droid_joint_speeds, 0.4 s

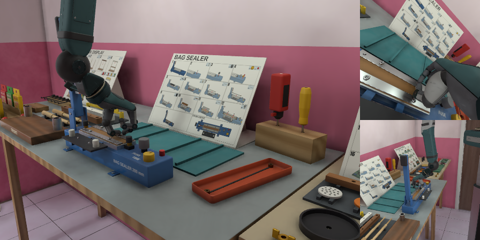R joints 55 82 109 -50 5, 325 -346 870, 7 -1 -100, 52 -85 4, 0, tips 17 36 106, 19 55 109, 7 45 70. Torso joints 934. Base. Camera -498 -459 1138, 96 -5 -26, -6 -100 -1

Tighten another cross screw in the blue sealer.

[0.00, 0.00, 0.00, 0.00, 0.00, 0.96, -0.002, -0.026, 0.007, -0.006, 0.029, 0.009, 0.000, 0.000, 0.000, 0.000, 0.000, 0.000, 0.000]
